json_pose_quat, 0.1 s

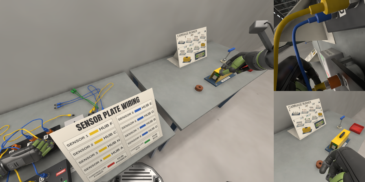R 467 -362 340, 29 37 -88, 77 -63 -1, 11, tips 17 29 106, 17 65 108, 6 44 74, -10 40 66, -22 39 60. L 259 427 92, 91 0 -41, 0 100 0, 1, tips 17 -35 106, 19 -58 108, 7 -44 65, -10 -42 58, -22 -41 52. Base. Head 0 48. Camera 99 -2 619, 67 0 -74, 0 -100 0
{"right": {"position": [0.467, -0.362, 0.340], "rotation": [0.107, -0.877, -0.414, -0.218], "gripper": 0.011, "thumb": [0.017, 0.029, 0.106], "index": [0.017, 0.065, 0.108], "middle": [0.006, 0.044, 0.074], "ring": [-0.010, 0.040, 0.066], "little": [-0.022, 0.039, 0.060]}, "left": {"position": [0.259, 0.427, 0.092], "rotation": [0.541, 0.000, 0.841, -0.003], "gripper": 0.001, "thumb": [0.017, -0.035, 0.106], "index": [0.019, -0.058, 0.108], "middle": [0.007, -0.044, 0.065], "ring": [-0.010, -0.042, 0.058], "little": [-0.022, -0.041, 0.052]}, "base": [0.000, 0.000, 0.000], "head": [0.000, 0.839]}

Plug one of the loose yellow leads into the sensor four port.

{"right": {"position": [0.467, -0.362, 0.341], "little": [-0.021, 0.039, 0.059]}, "left": {"position": [0.259, 0.429, 0.091], "rotation": [0.542, 0.000, 0.841, 0.000], "gripper": 0.010, "thumb": [0.018, -0.028, 0.107], "index": [0.018, -0.066, 0.107], "middle": [0.007, -0.043, 0.074], "ring": [-0.010, -0.040, 0.065], "little": [-0.021, -0.040, 0.057]}, "head": [-0.001, 0.837]}
